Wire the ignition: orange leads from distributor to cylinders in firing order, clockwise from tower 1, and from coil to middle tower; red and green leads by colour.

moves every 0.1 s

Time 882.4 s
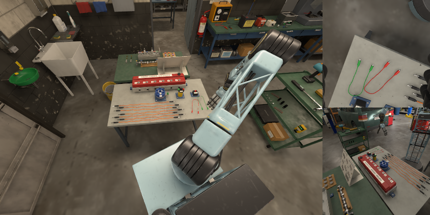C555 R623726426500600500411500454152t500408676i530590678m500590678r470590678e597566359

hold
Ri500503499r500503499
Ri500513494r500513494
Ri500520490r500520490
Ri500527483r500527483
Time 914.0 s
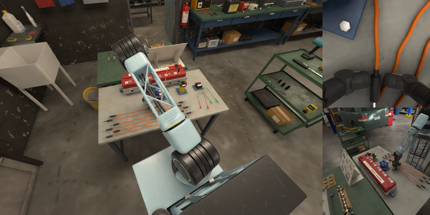C555 R469744425510599495558490419016t500480658i530625657m500520660r470625657e460575371

Rm500501500
Rt500503500
Rt500503501
Rm500501501
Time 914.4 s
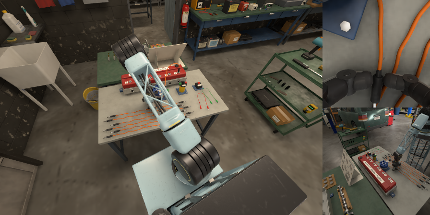C555 R469744425510599495558490419013t500484658i530625657m500521659r470625657e460575371

Rt500503500
Rt500502498i500498502m500494498r500498502
Rt500509494i500494505m500482491r500495504
Rt500515489i500493506m500472483r500493506
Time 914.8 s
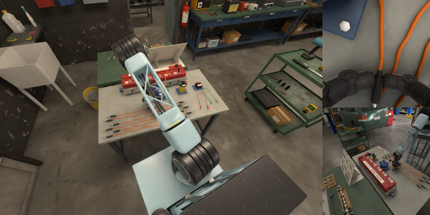C555 R469744425510599495558490419009t500486657i530623659m500519658r470623658e460575371

R500493500t500516489i500492506m500471482r500493506
R500481500t500516490i500492506m500472483r500492506
R505464498500496500500i500492506r500492506
R514450496500490500500i500492505r500492506e517458483
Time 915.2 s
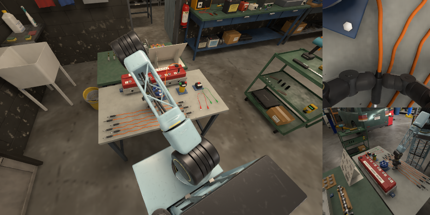C555 R469738424511599495559490420007t500487656i530613666m500517658r470613666e461570369

R524441495500482500500i500492505r500492505e527448481
R534439494500476500500i500492505e536445480
R542440494499471499500i500492505r500497502
R547442496499468499500i500492504r500495503
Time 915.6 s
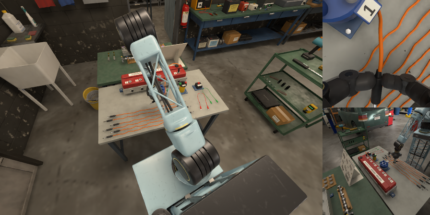C555 R481714422511599499581490442007t500487656i530603672m500517658r470606671e474548361

R548444499501467499500
R547447503504467498500i500495502r500498501
R541451507509467498500i500496502r500499500
R535455511515469498500
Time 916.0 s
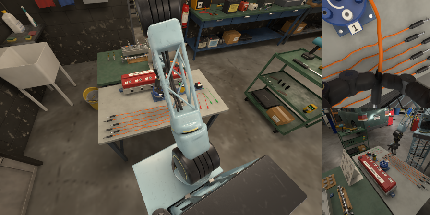C555 R499693424511599510598491484007t500487656i530596675m500517658r470602673e492530350

R526464512517474499500r500498501
R517474512516481501500r500496502
R510482512513486502500
R508485512513488502500
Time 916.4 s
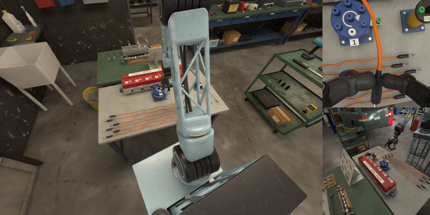C555 R508681429504594534599492512007t500487656i530594676m500517658r470599675e507520340

R506486512513489502500
R503487512512490503500r500498501
R501489514512492504500
R501489513512492505500
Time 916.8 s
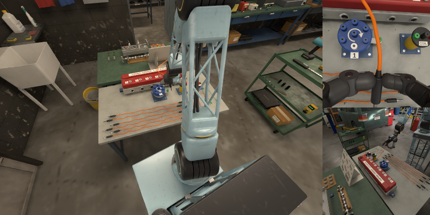C555 R509675435495587549597492524007t500487656i530594676m500517658r470597676e519518338

R500490513512492505500e532501502
R496488521517492507500e527504507
R489488529523493510500
R483490534526494512500e522518529
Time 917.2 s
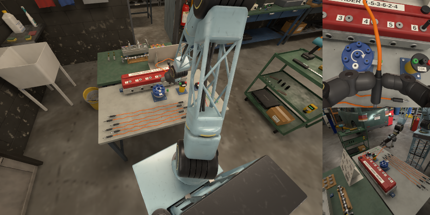C555 R507670443482573566594494533007t500487656i530594676m500517658r470596676e529519341

R479493536528496512500e526528540
R478498536528498512500
R477504534526500512500e504544555
R475508532524500512500e484548557
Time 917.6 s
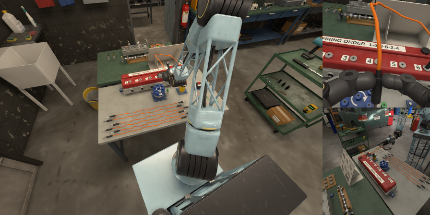C555 R497668458470542586594496535007t500487656i530594676m500517658r470596676e535532358

R475513528523500511500e471553556
R479519523521500509500e465556552
R482524518518500508500e471559548
R483526516517500507500e481561544
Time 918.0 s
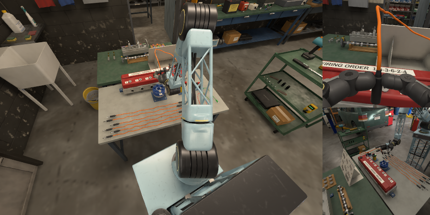C555 R489673467465513593594499535007t500487656i530594676m500517658r470596676e524552378

R484530515515500506500e489563540
R488539512511501505500e493564536
R492543507507501503500e494557529
R496539503503500502500e496546521
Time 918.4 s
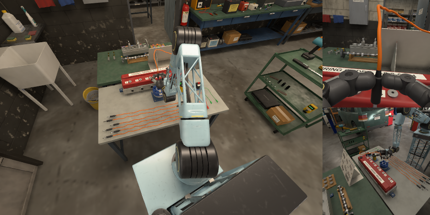C555 R484687472465496594594500535007t500487656i530594676m500517658r470596676e521575392

R499528501
R500514499500500500500
R500505499
hold
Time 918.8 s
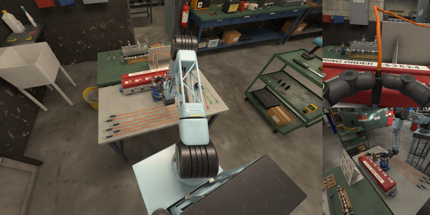C555 R483694472465495594594500535007t500487656i530594676m500517658r470596676e520583395

R501500500
hold
R500500499501500500500
R498501498503500499500
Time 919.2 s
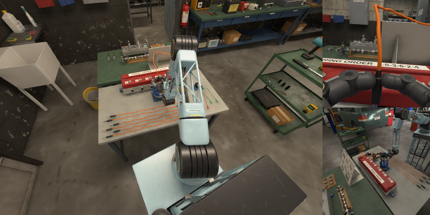C555 R484694472465495594594500535007t500487656i530594676m500517658r470596676e520584395

R497503498505500499500
R498504497506500499500
R499505498
R499505500
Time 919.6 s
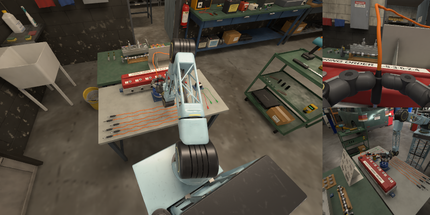C555 R483696471465489593594496535007t500487656i530594676m500517658r470596676e519588397

R499505502501500500500
R499506502
R499506501
R499505501498500500500
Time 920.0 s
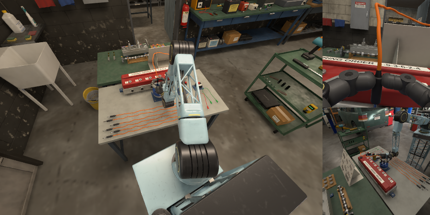C555 R482698472465489593594496535007t500487656i530594676m500517658r470596676e519591397

R499505500494500498500
R500504500490501496500
R500503499487501495500
R500503499485501495500
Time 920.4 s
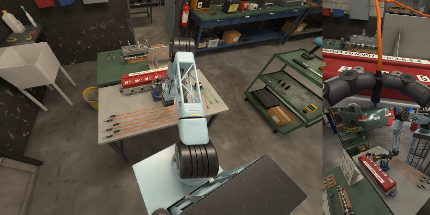C555 R482700472466501594594496534007t500487656i530594676m500517658r470596676e518585396

R502504499485501495500
R502506498490500496500
R501508498
R501510499
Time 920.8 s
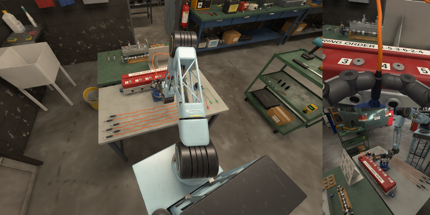C555 R482702472466514593594496535007t500486657i530594676m500517658r470596676e518578393

R501509499
R501509498500500500500
R501510499
R500511500
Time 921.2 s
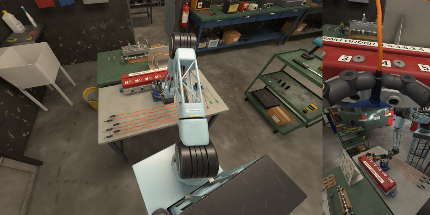C555 R482704472466514593594496535007t500486657i530594676m500517658r470596676e518580394

R500511500
R500511500500500500500
R501511500
R501511500500500500500e496510503
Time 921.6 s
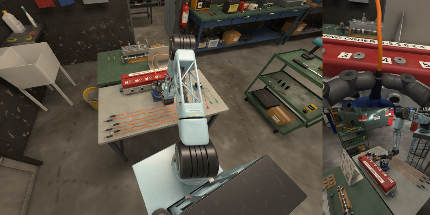C555 R482706472466513593594496535007t500486657i530594676m500517658r470596676e518583395

R500509500
hold
R501509500
hold
R500509500t500514490m500476485
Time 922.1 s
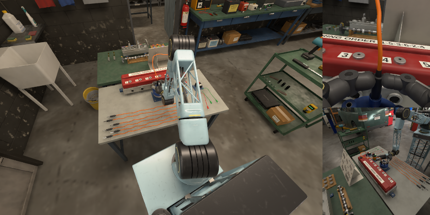C555 R482706472466513593594496535007t500486657i530594676m500517658r470596676e517583395

R500505500t500506496m500489495
R500501500t500499500m500499500
R501499498m500500501
R502498494t500499500m500501500
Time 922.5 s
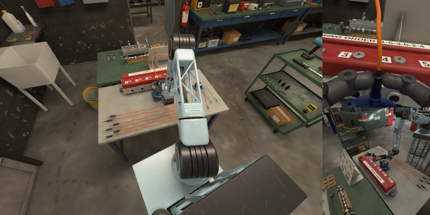C555 R482705471466514593594496535010t500485657i530594676m500518660r470596676e517581394

R504495487
R507490480t500498500m500502499
R509475476t500493500i500513494m500504500r500512494
R509459476t500493501i500519489m500503501r500517490
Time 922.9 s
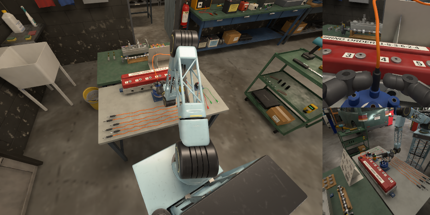C555 R485699463466514593594496534016t500481657i530602673m500520659r470604673e519577392

R510449476499500499500i500522486m500501501r500515491e522448474
R512448477496500498500i500517488r500510492e541443468
R515458481490500496500i500511491r500510492e550442461
R516471485484500494500t500499500i500506495r500509492e544442455
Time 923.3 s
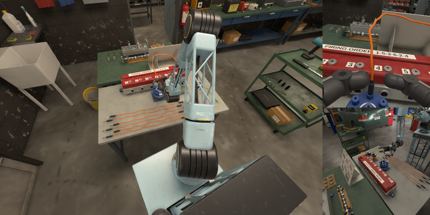C555 R490681455468523592594495534020t500478658i530621660m500521660r470615665e531555380

R516482488480500492500i500503497r500511490e533446451
R517489490477501491500i500505496e517450452
R520495491476501490500r500508493e502455455
R522500493475501490500i500502498r500505496
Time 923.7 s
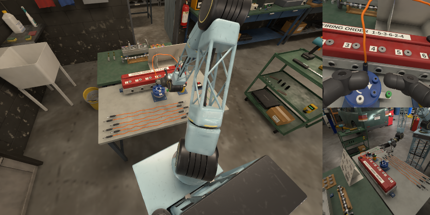C555 R498679451474553581594494535020t500477658i530624657m500521660r470622659e539536362

R524505494475501490500r500505496
R525507494474502490500r500501499
R525510494475496489500
R524513496476489488500r500501499
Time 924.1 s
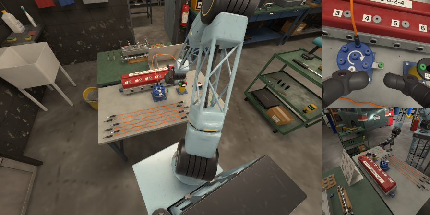C555 R508682448482579558592493539020t500477658i530624657m500521660r470623659e538527353

R527516497478483487500
R526517497479479487500
R523518496482476487500
R523518497484475487500
